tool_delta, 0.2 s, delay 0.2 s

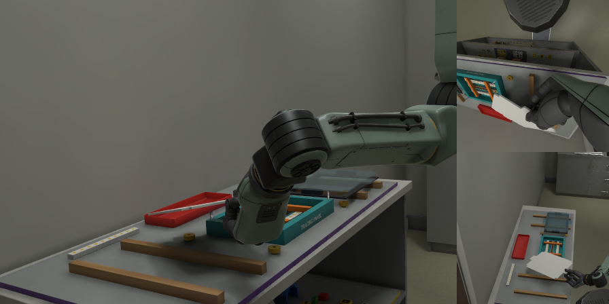R 9 215 858, -38 1 93, -1 100 -2, 0, tips 19 45 149, 30 61 149, 7 63 147, -13 40 81. Base. Camera 370, -1 15 99, 100 6 0

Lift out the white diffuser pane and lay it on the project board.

R482508448501469500500t509550470i495477487m499480488r500501499 B500500500
